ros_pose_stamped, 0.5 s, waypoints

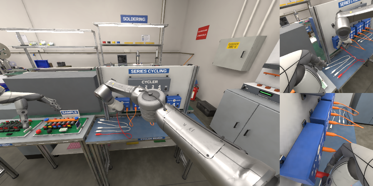R 752 120 893, 46 24 -85, -14 -93 -34, 0, tips 18 38 122, 19 60 123, 7 48 67, -11 47 60. L 512 401 1059, -12 -32 -94, -94 34 1, 104, tips 9 10 133, 25 -112 135, 6 -113 135, -11 -113 131. Base. Camera 145 -3 1340, 90 -7 -44, -8 -100 0
right_pose: {position: {x: 0.7520, y: 0.1205, z: 0.8931}, orientation: {x: -0.956, y: 0.110, z: -0.224, w: 0.153}}
right_gripper: {position: 0.0000}
right_thumb: {thumb_x: 0.0177, thumb_y: 0.0382, thumb_z: 0.1216}
right_index: {index_x: 0.0192, index_y: 0.0605, index_z: 0.1226}
right_middle: {middle_x: 0.0074, middle_y: 0.0483, middle_z: 0.0674}
right_ring: {ring_x: -0.0106, ring_y: 0.0466, ring_z: 0.0604}
left_pose: {position: {x: 0.5120, y: 0.4011, z: 1.0595}, orientation: {x: 0.566, y: -0.806, z: 0.098, w: 0.144}}
left_gripper: {position: 0.1037}
left_thumb: {thumb_x: 0.0088, thumb_y: 0.0100, thumb_z: 0.1331}
left_index: {index_x: 0.0249, index_y: -0.1124, index_z: 0.1349}
left_middle: {middle_x: 0.0065, middle_y: -0.1126, middle_z: 0.1353}
left_ring: {ring_x: -0.0113, ring_y: -0.1133, ring_z: 0.1313}
base: {forward: 0.0000, left: 0.0000, turn_left: 0.000}

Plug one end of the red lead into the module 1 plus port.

right_pose: {position: {x: 0.7587, y: 0.1181, z: 0.8922}, orientation: {x: -0.956, y: 0.111, z: -0.225, w: 0.153}}
right_thumb: {thumb_x: 0.0217, thumb_y: 0.0682, thumb_z: 0.1064}
right_index: {index_x: 0.0253, index_y: 0.0340, index_z: 0.1039}
right_middle: {middle_x: 0.0074, middle_y: 0.0483, middle_z: 0.0673}
right_ring: {ring_x: -0.0106, ring_y: 0.0467, ring_z: 0.0604}
left_pose: {position: {x: 0.5123, y: 0.4008, z: 1.0594}, orientation: {x: 0.566, y: -0.806, z: 0.098, w: 0.144}}
base: {forward: 0.0001, left: 0.0000, turn_left: 0.000}
